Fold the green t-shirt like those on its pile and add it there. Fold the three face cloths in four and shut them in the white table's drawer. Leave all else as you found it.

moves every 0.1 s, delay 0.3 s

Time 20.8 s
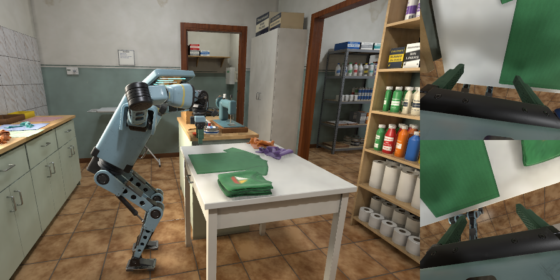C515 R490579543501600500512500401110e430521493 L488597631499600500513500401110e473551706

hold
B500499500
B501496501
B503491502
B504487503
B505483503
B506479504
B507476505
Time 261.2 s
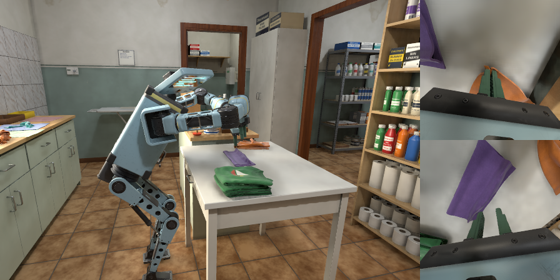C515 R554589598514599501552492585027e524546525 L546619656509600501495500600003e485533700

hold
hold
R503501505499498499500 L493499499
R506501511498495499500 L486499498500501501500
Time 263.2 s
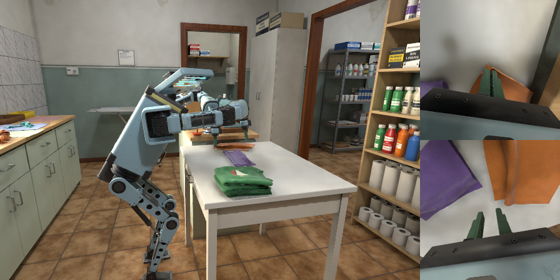C515 R565601633520598498509500600027e524551564 L511618650500600501503499600003e477529711

hold
hold
R499504500
R499509501500501500500
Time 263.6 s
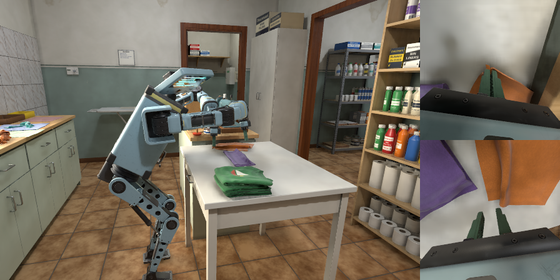C515 R565602635521598499507500600027e523552565 L510618650500600501503499600003e477529711

R500514502
R500516502500502501500e499504503
R499517502
R499517502500501501500
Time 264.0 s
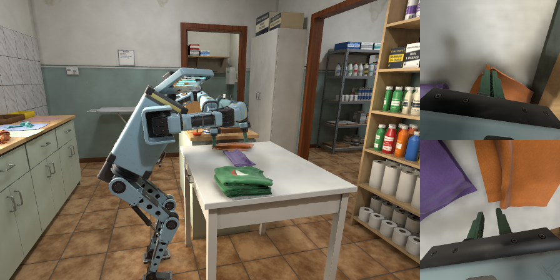C515 R565605636521598499508500600027e523554566 L510618650500600501503499600003e477529711

R499519502500501501500
R501519502
R502517502500501500500
R502513504
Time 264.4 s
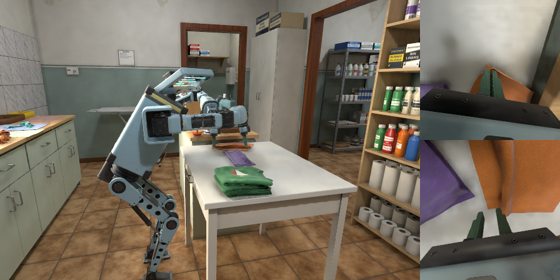C515 R565613637519598498510500600027e523557567 L510618650500600501503499600003e477529711

R501507507
R500504509
R500501506 L499500500
R500500502
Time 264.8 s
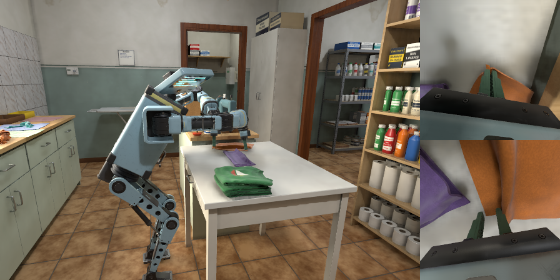C515 R565619639519598498511500599027e522561570 L510618650500600501503499600003e477529711

L500500500
hold
hold
R500501500
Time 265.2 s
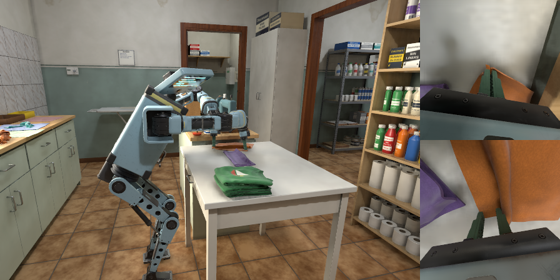C515 R565620640519598498511500599027e521561572 L510618650500600501503499600003e477529711

R501502500
R501503500
R500503500
R500503500
R501504500
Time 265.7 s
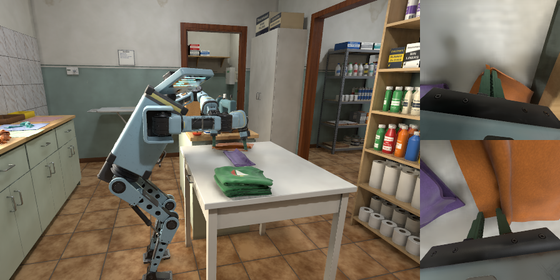C515 R566620640519598498511500599027e521561572 L510618650500600501503499600003e477529711

hold
hold
hold
hold
hold
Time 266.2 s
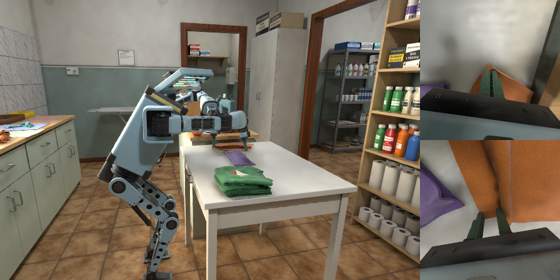C515 R566621640519598498511500599027e521562572 L509618650500600501503499600003e477529711

R500503500500500500497
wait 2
R501503500500500500497
hold
R500503500499500500497
hold
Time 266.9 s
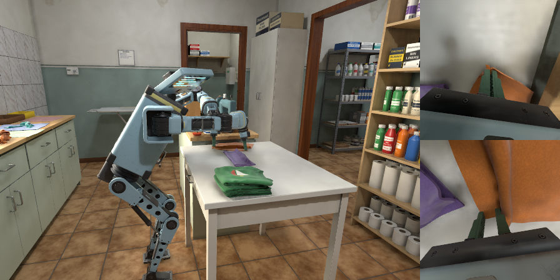C515 R566621640519598498510500599021e521562572 L510618650500600501503499600003e477529711

R501504500500500500497
hold
R500503499500500500497
hold
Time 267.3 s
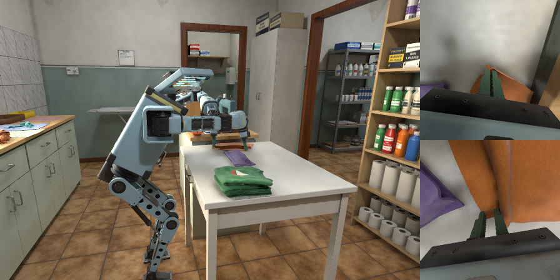C515 R566621640520598498510500599017e521562573 L510618650500600501503499600003e477529711

R500504500500500501497
hold
R500503500499500500497
hold
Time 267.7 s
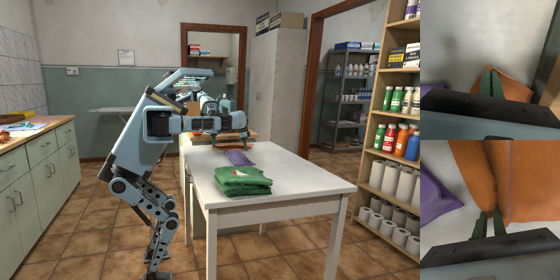C515 R566621640519598498510500599013e521562572 L510618650500600501503499600003e477529711

R500503499500500500497
hold
R500504499
hold
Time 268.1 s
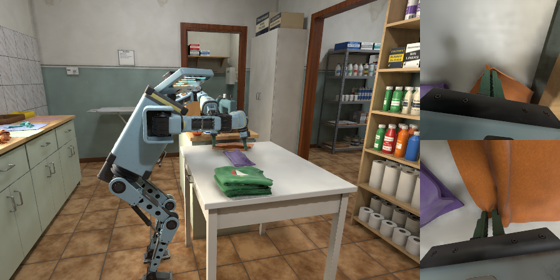C515 R566621640520598498510500599007e521562572 L510618650500600501503499600003e477529711

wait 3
R500503500
hold
hold
R500504499
hold
hold
R500503500
hold
hold
R500504499
hold
hold
R500497500500501501497 L500496500499503499500
R500488500500502502500 L499490500499505496500
R500477501500504503500 L498483501499507494500
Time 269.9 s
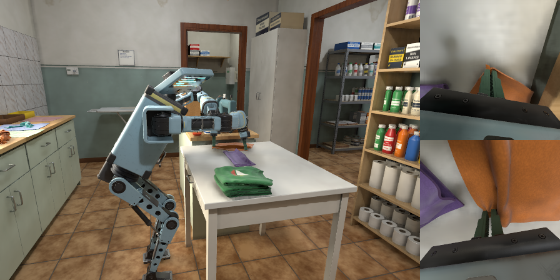C515 R566621640520598498510500599007e521562572 L510618650500600501503499600003e477529711

R499469501500505504500 L497478501499509493500
R498467500500505503497 L497475502499509494500e486494511
R499468499500504502500 L498473502500508496500e487499514
R498468498500505501500 L498471504500506499500
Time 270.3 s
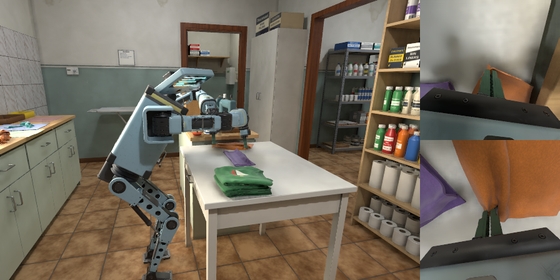C515 R566614640516599497515500599004e520558574 L509613650507600499512500599003e472526715

R497467497500506500500 L497469505500505500500
R496467495500505500500 L497467506500506500500e488498510
R494468494500505500500 L497467506500506500500e490502510
R494469494500506500500 L497468507500505501500e492505510
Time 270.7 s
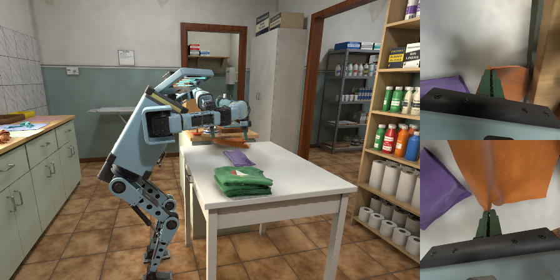C515 R565599640513599497522500598003e520550575 L508600651512599497522500598003e466524720

R494468494499506500500 L498467507500506501500e493503507
R494467493499507500500 L499467507500507500500e493500505
R494466492500509500500 L499466506500508500500e496502504
R494465491500510500500 L500464507501510500500e497499502
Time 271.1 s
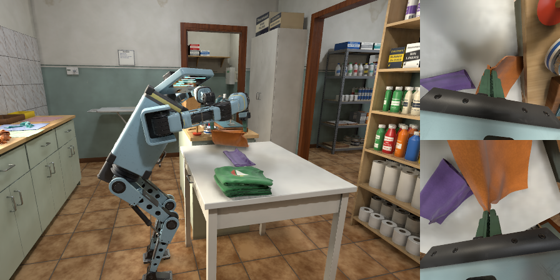C515 R562585637513599496530500595003e519543573 L507585654511599496530501595003e462525724

R494464489500510500500 L501464508501510500500e495493500
R494466488500510500500 L501466507500510500500
R493470487500510500500e495479492 L502470506500511501500
R492478485499511500500e496478489 L503478505500511501500
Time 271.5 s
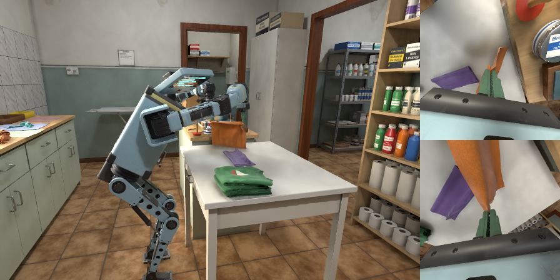C515 R559569634512599494542500591003e518534571 L507569657511599495543500590003e459524725

R491485484500512500500e498481483 L504486503501512500500
R489492482500514501500e500486479 L505491501501514499500
R487495480500516501500e502490477 L505494500500515500500
R484496478500516501500e502490474 L506496500500516500500
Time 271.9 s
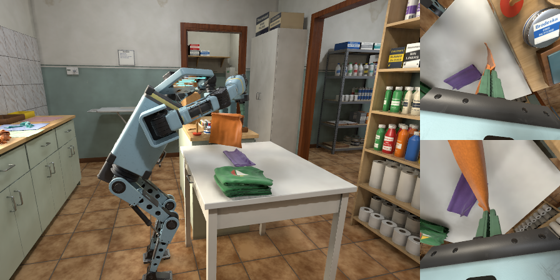C515 R556557628512599492557500582003e516526566 L508558660509599492557501582003e459522724

R482497477500516500500e499486471 L507497500500517500500
R480497477500517500500e499488474 L507498501500517500500
R479498477500517501500e500493475 L507498501500516500500
R479500479500517501500e500495478 L506499500501516500500
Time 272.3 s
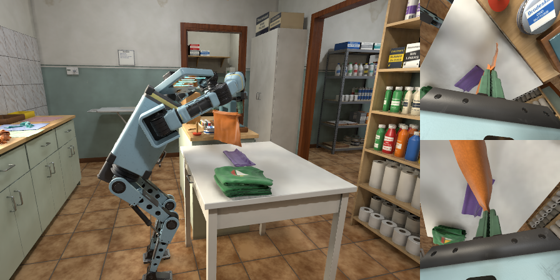C515 R550555619509599490574500567003e517520554 L511555660508599491575501566003e461523723

R478500481499517501500e498495479 L505500499501517500500e504499496
R476501482499517501500 L505501497500517500500e504499496
R475501484500516500500 L504501495500516500500e505501496
R479501488500513500500 L503502495500513500500
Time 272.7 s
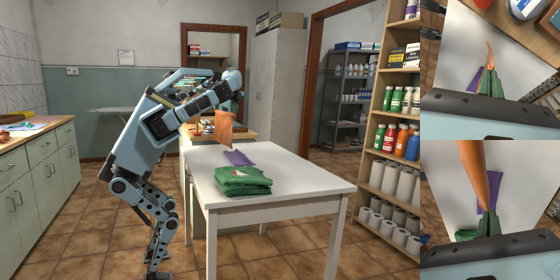C515 R540554609506599488589500545003e516518543 L514554660505599489589501545003e464524722

R485501491500509500500 L502502497500509500500
R492501496500505501500 L502501499
L501500500500501500500
R500500500
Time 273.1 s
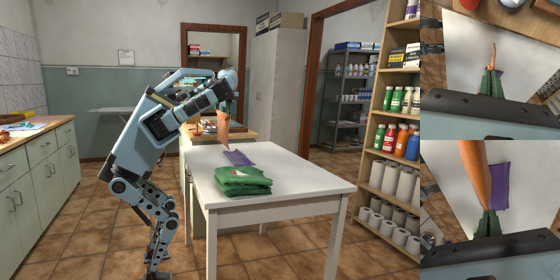C515 R530555603503599487597500525003e515516536 L515555658502599488597501524003e466525720

hold
hold
hold
hold
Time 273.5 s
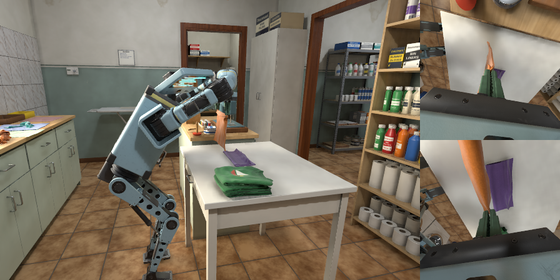C515 R529555603502599487597501523003e515516536 L516555658502599488597501522003e466525720

hold
hold
hold
hold
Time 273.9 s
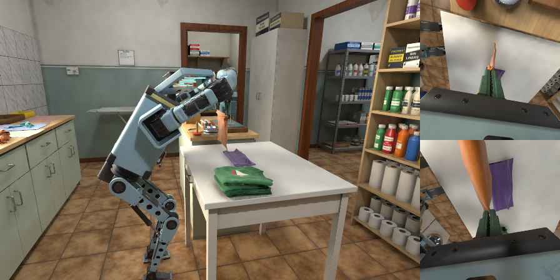C515 R529555603502599487597501523003e515516536 L516555658502599488597501523003e466525720

hold
hold
hold
hold
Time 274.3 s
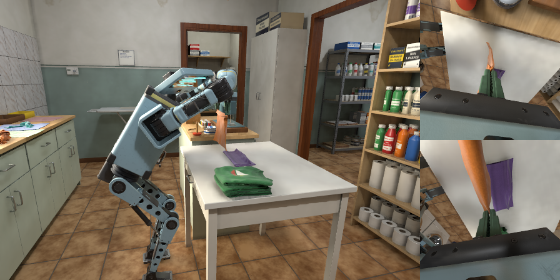C515 R529555603502599487597501523003e515516536 L516555658502599488597501523003e466525720

hold
hold
hold
hold
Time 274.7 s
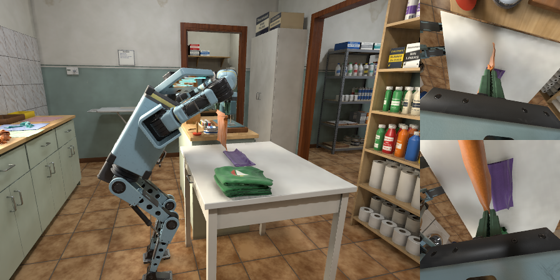C515 R529555603502599487597501523003e515516536 L516555658502599488597501523003e466525720

hold
hold
hold
hold
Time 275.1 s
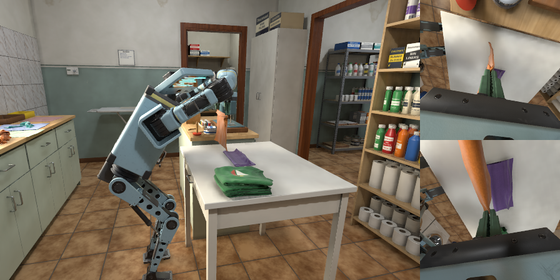C515 R529555603502599487597501523003e515516536 L516555658502599488597501523003e466525720

hold
hold
hold
hold
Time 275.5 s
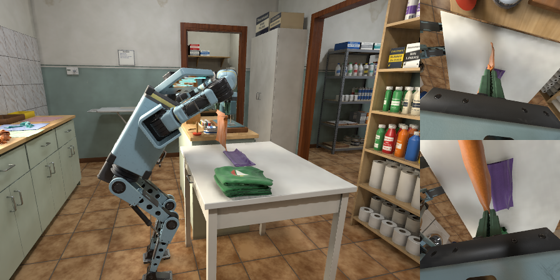C515 R529555603502599487597501523003e515516536 L516555658502599488597501523003e466525720

hold
hold
hold
hold
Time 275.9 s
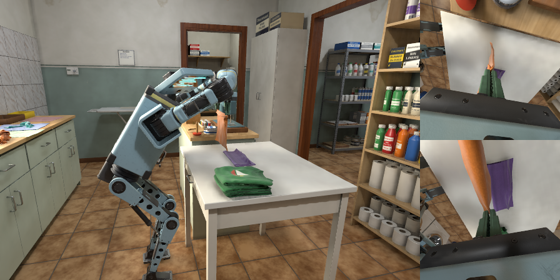C515 R529555603502599487597501523003e515516536 L516555658502599488597501523003e466525720

hold
hold
hold
hold
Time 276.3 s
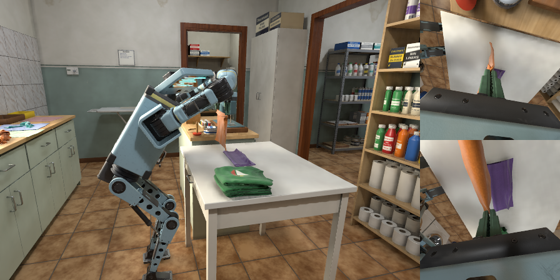C515 R529555603502599487597501523003e515516536 L516555658502599488597501523003e466525720

hold
hold
hold
hold
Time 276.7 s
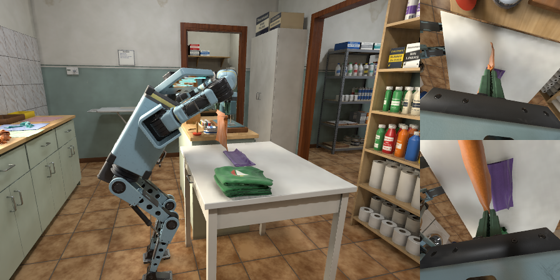C515 R529555603502599487597501523003e515516536 L516555658502599488597501523003e466525720

hold
hold
hold
B497500500
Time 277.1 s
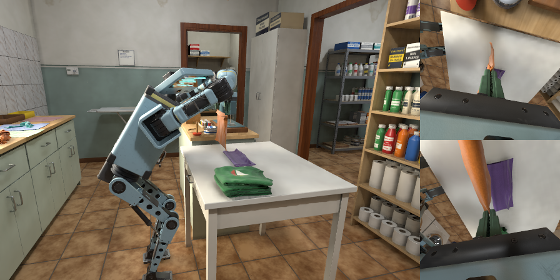C515 R529555603502599487597501523003e515516536 L516555658502599488597501523003e466525720

B487500500
B473500500
R496498499500500499500 B460500500
B450501500
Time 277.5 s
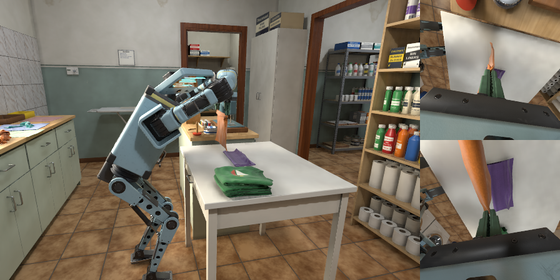C515 R528555602502599487597501523003e513516535 L515556658502599488597501523003e464525720

B444501500
B440500500
B441500500
B445501500
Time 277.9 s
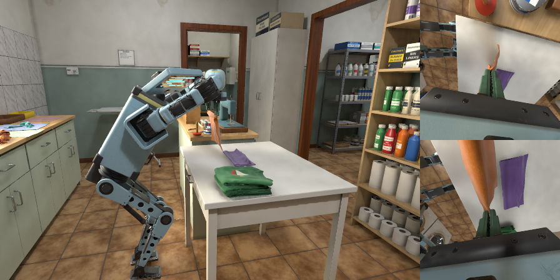C515 R507555598503599487597501523003e492516531 L493555653502599488597501523003e444525715

B452501500
B462500500
B474500500
B488500500
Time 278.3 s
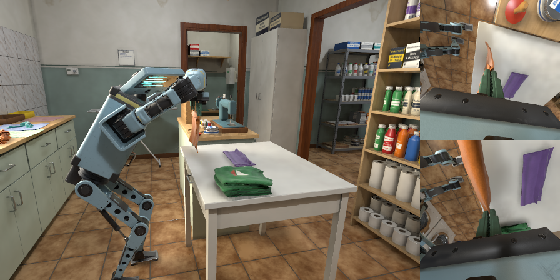C515 R482554592503599487597500523003e468516525 L469555647502599488597500523003e420525710

hold
hold
hold
hold
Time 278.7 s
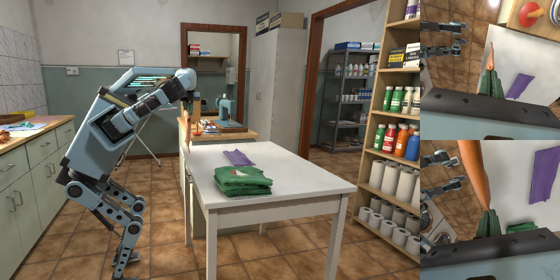C515 R475555590503599487597500523003e461516523 L462555646502599488597500523003e413525708

hold
hold
hold
hold
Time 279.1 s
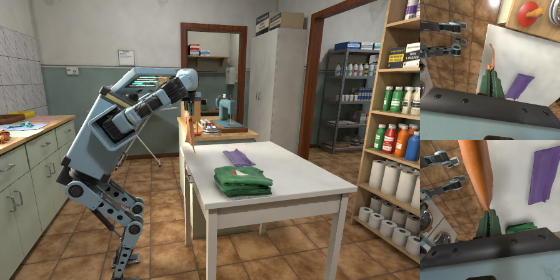C515 R476555590503599487597500523003e462516523 L463555646502599488597501523003e413525708

hold
hold
hold
hold
